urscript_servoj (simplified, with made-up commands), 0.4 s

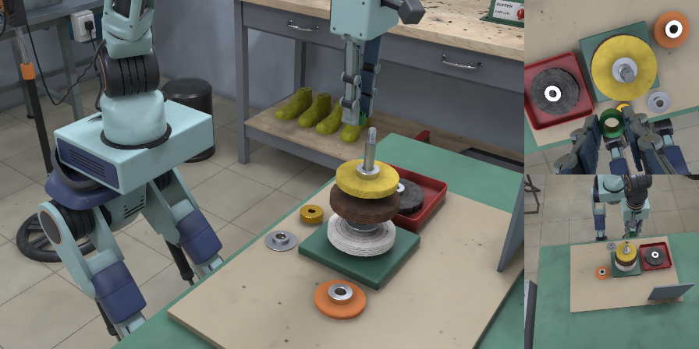R joints 27 24 44 76 -16 86 17, 534 35 251, 0 1 -100, -1 -100 -1, 27. Torso joints 289. Base. Camera 922 -691 630, -53 67 -53, 78 62 0
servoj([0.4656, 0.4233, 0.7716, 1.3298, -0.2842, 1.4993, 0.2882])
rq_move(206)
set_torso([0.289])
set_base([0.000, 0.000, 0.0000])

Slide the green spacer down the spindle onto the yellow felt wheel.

servoj([0.3877, 0.5568, 0.7279, 1.0275, -0.3573, 1.6692, 0.2305])
rq_move(252)
